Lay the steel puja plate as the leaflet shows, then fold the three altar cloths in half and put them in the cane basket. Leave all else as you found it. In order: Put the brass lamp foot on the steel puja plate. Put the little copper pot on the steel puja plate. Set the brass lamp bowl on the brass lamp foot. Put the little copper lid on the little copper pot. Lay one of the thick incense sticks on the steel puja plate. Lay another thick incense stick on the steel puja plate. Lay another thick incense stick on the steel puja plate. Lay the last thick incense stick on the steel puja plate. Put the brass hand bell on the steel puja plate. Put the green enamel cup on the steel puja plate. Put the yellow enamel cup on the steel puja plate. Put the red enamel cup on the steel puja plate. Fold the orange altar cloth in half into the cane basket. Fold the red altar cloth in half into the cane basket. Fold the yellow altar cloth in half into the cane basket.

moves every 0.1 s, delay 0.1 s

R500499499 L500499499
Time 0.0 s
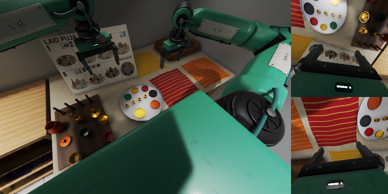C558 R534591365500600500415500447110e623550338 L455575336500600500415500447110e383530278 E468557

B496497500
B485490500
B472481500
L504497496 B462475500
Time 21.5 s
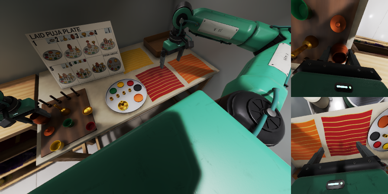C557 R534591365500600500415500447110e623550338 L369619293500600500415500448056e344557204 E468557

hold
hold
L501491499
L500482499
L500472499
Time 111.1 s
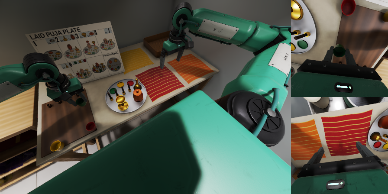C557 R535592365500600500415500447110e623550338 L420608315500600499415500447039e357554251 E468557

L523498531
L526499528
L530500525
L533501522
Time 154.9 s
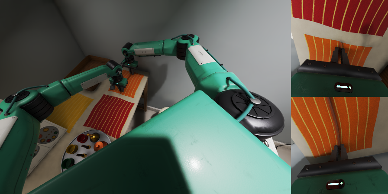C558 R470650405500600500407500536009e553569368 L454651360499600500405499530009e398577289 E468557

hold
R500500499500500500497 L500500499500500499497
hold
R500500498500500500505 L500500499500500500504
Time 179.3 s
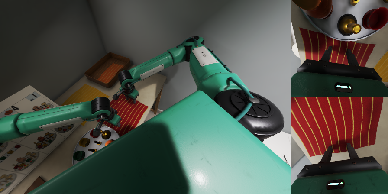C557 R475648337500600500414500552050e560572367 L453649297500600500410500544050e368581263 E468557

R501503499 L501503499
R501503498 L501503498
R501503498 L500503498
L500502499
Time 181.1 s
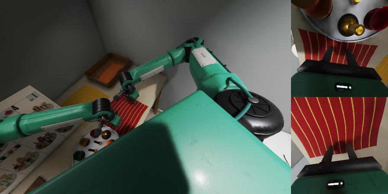C557 R475650336500600500414500552045e560572367 L453651297500600500410500544045e369582263 E468557

hold
R500500499500500500495 L500501499500500500494
hold
hold
hold
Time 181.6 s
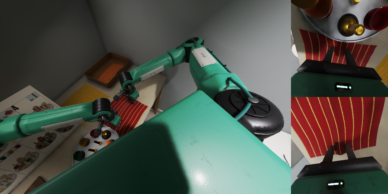C557 R475650336500600500414500552040e560572367 L453651297500600500410500544039e369582263 E468557

R500500499500500500495 L500501499500500500495
hold
hold
hold
R500500499500500500494 L500501499500500500495
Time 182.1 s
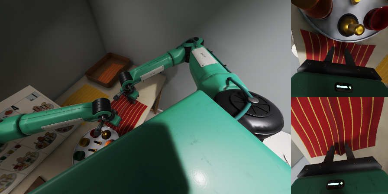C557 R475650336500600500414500552035e560572367 L453651297500600500410500544035e369582263 E468557

hold
hold
hold
R500500499500500500495 L500501499500500500494
hold
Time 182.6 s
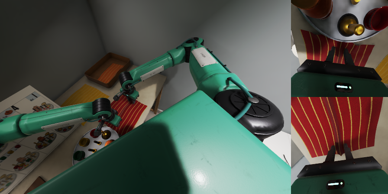C557 R475650336500600500414500552025e560572367 L453651297500600500410500544025e369581263 E468557

hold
hold
R500500500500500500495 L500501499500500500495
hold
hold
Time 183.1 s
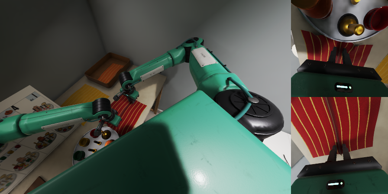C557 R475650336500600500414500552020e560572367 L453651297500600500410500544020e369581263 E468557

hold
R500500499500500500495 L500501499500499500494
hold
hold
hold
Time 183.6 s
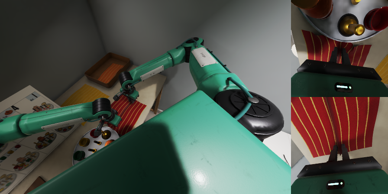C557 R475650336500600500414500552015e560572367 L453651297500600500410500544015e369582263 E468557

R501500499500500500495 L500501499500500500495
hold
hold
hold
R500500499500500500497 L500501499500500500497
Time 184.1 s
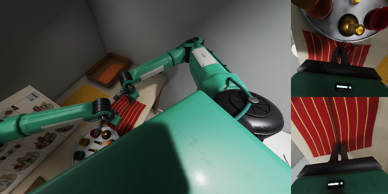C557 R475650336500600500414500552010e560572367 L453651297500600500410500544010e369582263 E468557

hold
R500500500500500500504 L500501500500500500503
hold
R500500499501500500495 L500501500500500500495
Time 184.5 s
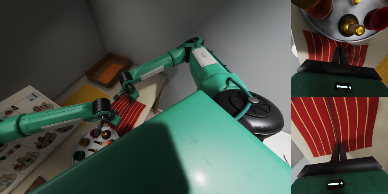C557 R475650336500600500414500552005e560572367 L453651297500600500410500544005e369582263 E468557

hold
hold
R500500500
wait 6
R501498501 L500499501
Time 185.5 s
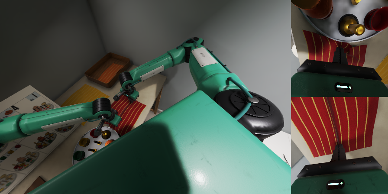C557 R475650336500600500414500552002e560572367 L453651297500600499410500544002e369582263 E468557

R501496503 L501497503
R503494506 L503494507501500500500
R505492509 L505492509
R505489508 L505489508
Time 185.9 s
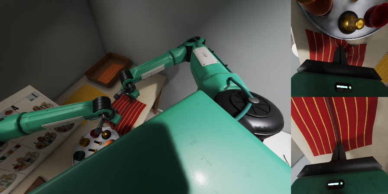C558 R477647340500600500414500552002e563571367 L454649300500600500410500544002e370581265 E468557

R503487505 L503487505
R500484502 L501484502
R499482501 L500482501
R499480502 L499481501
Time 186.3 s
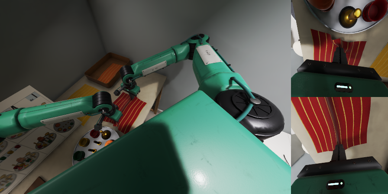C558 R477642341500600501414500552002e564568367 L455643302500600500410500544002e370577266 E468557

R499480501 L499481501
R499481501 L499482502
R499482502 L498482502
R498483503 L497483502
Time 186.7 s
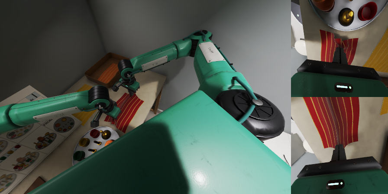C558 R476633342500600501414500552002e565564367 L454635303500600500410500544002e369572267 E468557

R497483503 L497483502
R496483504e495489501 L496483503
R495483504 L495483504
R494483504 L494484504
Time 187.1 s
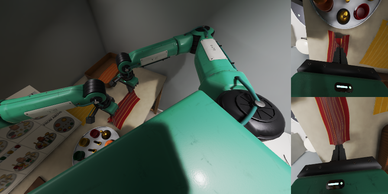C558 R474625344500600500414500552002e564559368 L452626305500600500410500544002e368568267 E468557

R494484504 L493484504
R493484505500500500500 L493484505
R492484505 L493484505
R492484505 L492484505
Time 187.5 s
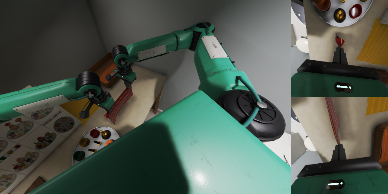C558 R472620346500600500414500552002e562556368 L449620307500600500410500544002e367564266 E468557

R492484506 L492485505
R492486505 L492487504
R493489504 L493489504
R495492502 L495492503
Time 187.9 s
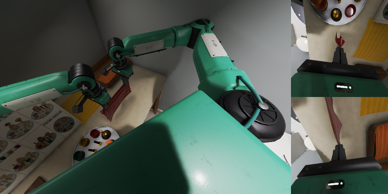C558 R468614349500600500414500552002e560554368 L446615310500600500410500544002e366560264 E468557

R497495501 L497495501
hold
hold
hold
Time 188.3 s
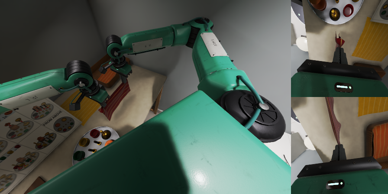C558 R467613349500600500414500552002e559553369 L445614310500600500410500544002e365560264 E468557

hold
hold
hold
L501500498
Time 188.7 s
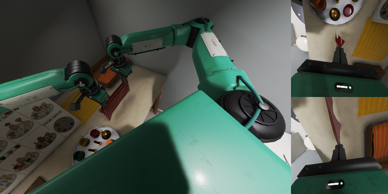C558 R468613349500600500414500552002e559553369 L445614310500600500410500544002e365560264 E468557

hold
hold
L500499499
hold
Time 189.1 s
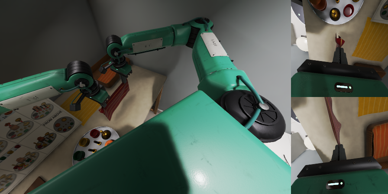C558 R468613349500600500414500552002e559553368 L445614310500600500410500544002e365560264 E468557

hold
hold
hold
hold
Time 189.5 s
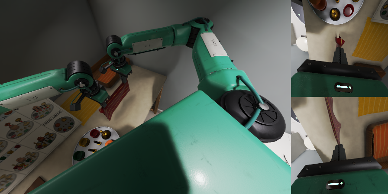C558 R468613349500600500414500552002e559553368 L445614310500600500410500544002e365560264 E468557

hold
hold
R498496503 L499497502
R496493507500499500500 L497494505
R493490511500499501500 L495490509500499501500
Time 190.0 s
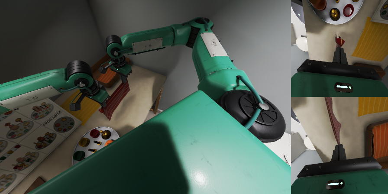C558 R467612351500600500414500551002e558553369 L445613311500600500410500544002e365559264 E468557

R491488514501499501500 L494487513501498502500
R490485519501499501500 L493485517501497502500
R489485522501498501500 L492485519501497501500
R489486523501498502500 L493486520501497501500
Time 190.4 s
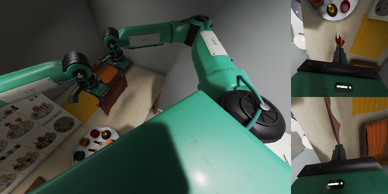C558 R463607358499600501413498550002e556551369 L442608318498600501409498541002e367555266 E468557

R489487523502498502500 L493487521501497502500
R491489524502498502500e495495500 L494489522501497502500
R493492524e494496500 L495492523501497502500
R495494525501499501500e495498500 L496494524
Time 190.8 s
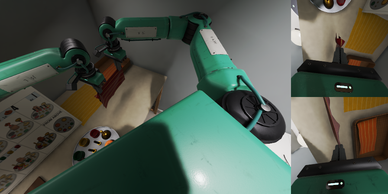C558 R458602369496600502412495547002e554549369 L439603327496600502407496536002e370552270 E468557

R496495526501499502500e496499500 L497495524501498501500
R497496527501499502500 L498496526501498502500
R499496528502498502500 L500497527502498502500
R500497529 L501497528502498502500
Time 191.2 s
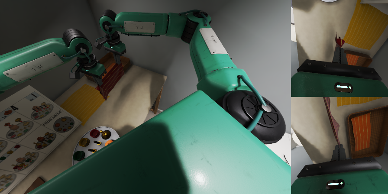C558 R457600382493600503411492545002e554548368 L438601341493600503406493533002e375551275 E468557

R501497529502499501500 L501497529501497502500
R501497529502499501500 L501497529
R500497529501499502500 L500498529502498501500
R498498528501499502500 L499498528502498502500
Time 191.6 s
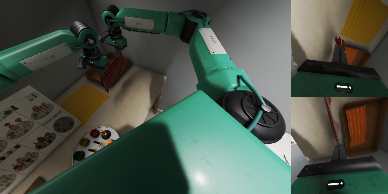C558 R457599395491600504411490544002e552549368 L438600354491600504405491530002e383550281 E468557

R497498527502499502500 L497498527502498502500
R495498526503499502500 L494498526502498503500
R492499526503499503500 L492499526502498503500
R488499526503499505500 L489499526503498504500
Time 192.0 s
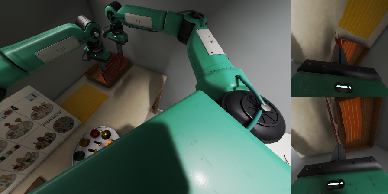C558 R454599407488599506410486542002e548549368 L436600366488599505405487527002e390548287 E468557

R486499527503500506500 L486500527504498505500
R484499527503500505500 L484500527504498506500
R483500525503500505500 L482500525504498506500
R480500520503500506500 L479500520504497506500
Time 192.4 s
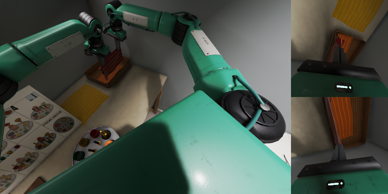C558 R448599418481598509411479541002e541551368 L431600376481598509405479524002e397547290 E468557

R478500515504500506500 L477500516504497506500
R476502512504501506500 L474502513504497506500
R474504511503501506500 L473504512504497506500
R473506511503501506500 L472506512504497506500
